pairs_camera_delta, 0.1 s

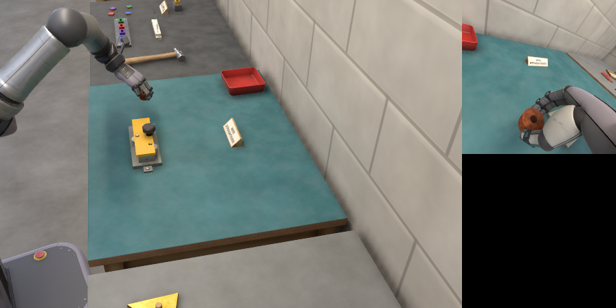R -271 -190 1499, 23 58 78, 74 41 -53, 29, tips 13 18 104, 20 59 105, 5 59 105, -8 34 49. Base. Camera 830, 1 -80 -60

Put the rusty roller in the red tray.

position x=+0 y=-23 z=-17 rotation rx=-0.1 ry=+0.0 rz=+0.0 grip=-15 thumb thumb_x=+2 thumb_y=+22 thumb_z=-6 index index_x=+0 index_y=-10 index_z=-3 middle middle_x=+0 middle_y=-11 middle_z=-3 ring ring_x=+0 ring_y=+1 ring_z=-2 | base forward=+0 left=+0 turn_left=+0.0
